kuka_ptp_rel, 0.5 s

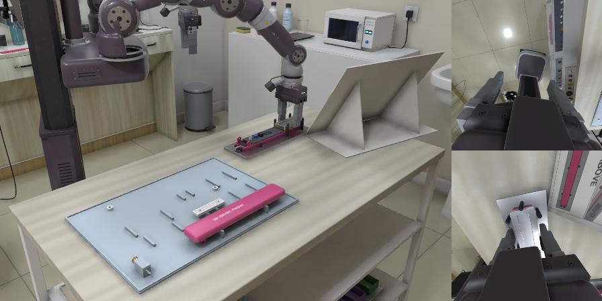R joints 6 62 30 42 0 46 -28, 575 -242 47, 0 0 -100, 38 -93 0, 53. L joints -16 17 4 134 0 25 17, 333 108 235, 0 0 -100, 0 -100 0, 94. Torso joints 819. Base. Camera -70 -1414 572, 30 85 -43, 94 -34 0

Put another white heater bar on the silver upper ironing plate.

R: PTP_REL {A1 0.98, A2 -11.19, A3 4.13, A4 7.80, A5 0.01, A6 -0.78, A7 -0.99}
L: PTP_REL {A1 -0.05, A2 -0.09, A3 0.01, A4 0.11, A5 -0.02, A6 -0.05, A7 0.07}
